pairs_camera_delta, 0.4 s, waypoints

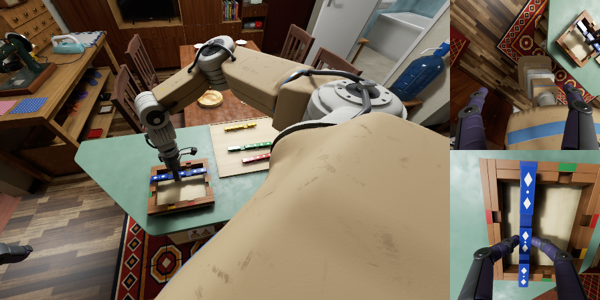R -180 94 642, 0 62 79, 20 77 -60, 14, tips 0 -15 145, 0 15 146. L -288 168 151, 0 62 79, 57 -64 51, 126, tips 0 75 146, 0 -74 147. Base. Head -55 52. Camera 620, 0 -62 -79

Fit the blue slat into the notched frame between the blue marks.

R: position x=+0 y=+6 z=+8 grip=-14 thumb thumb_x=+0 thumb_y=+19 thumb_z=-9 index index_x=+0 index_y=-30 index_z=-16 | L: position x=+0 y=+0 z=+0 rotation rx=+0.1 ry=+0.0 rz=+0.0 | base forward=-1 left=+1 turn_left=+0.0 | head pan=+0.1 tilt=+0.0
